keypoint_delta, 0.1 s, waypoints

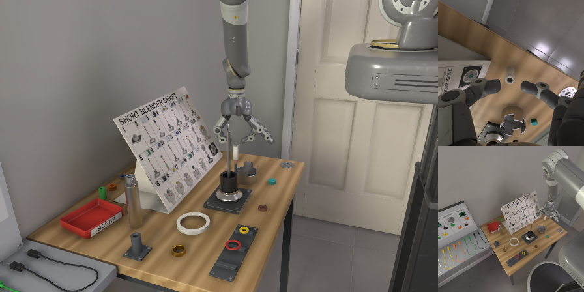R 57 477 1205, 0 100 0, 100 0 6, 34, tips 0 -30 158, 30 125 156, 0 28 161, -30 125 157. Base. Camera 1326, -1 38 93, 100 1 0

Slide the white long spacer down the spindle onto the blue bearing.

R500530500504500501495500500t500500500i500501499m500500500r500500500 B500500500
